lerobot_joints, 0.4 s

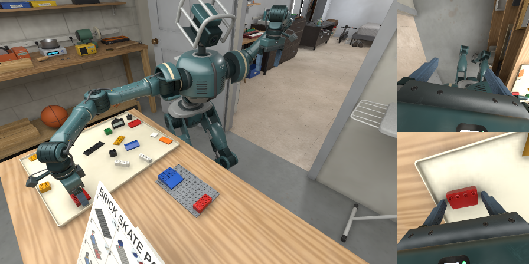R joints 83 89 -85 59 -89 89 43, 323 -705 23, -1 0 -100, -96 -29 1, 82. L joints -18 135 62 111 -37 100 -122, 296 192 321, 0 0 -100, 0 -100 0, 110. Torso joints 267. Base. Camera 913 -559 626, -68 41 -60, 52 85 0
{"right_j1.pos": 82.9, "right_j2.pos": 89.2, "right_j3.pos": -85.0, "right_j4.pos": 59.5, "right_j5.pos": -89.2, "right_j6.pos": 88.6, "right_j7.pos": 43.4, "right_grip.pos": 75, "left_j1.pos": -18.5, "left_j2.pos": 135.3, "left_j3.pos": 62.4, "left_j4.pos": 110.8, "left_j5.pos": -36.8, "left_j6.pos": 100.2, "left_j7.pos": -121.5, "left_grip.pos": 100, "t1.pos": 267.0, "forward.pos": 0.0, "left.pos": 0.0, "turn_left.pos": 0.0}

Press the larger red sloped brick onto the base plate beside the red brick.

{"right_j1.pos": 82.9, "right_j2.pos": 89.3, "right_j3.pos": -85.0, "right_j4.pos": 59.5, "right_j5.pos": -89.2, "right_j6.pos": 88.6, "right_j7.pos": 43.4, "right_grip.pos": 40, "left_j1.pos": -18.5, "left_j2.pos": 135.3, "left_j3.pos": 62.4, "left_j4.pos": 110.8, "left_j5.pos": -36.8, "left_j6.pos": 100.2, "left_j7.pos": -121.5, "left_grip.pos": 100, "t1.pos": 267.1, "forward.pos": 0.0, "left.pos": 0.1, "turn_left.pos": 0.0}
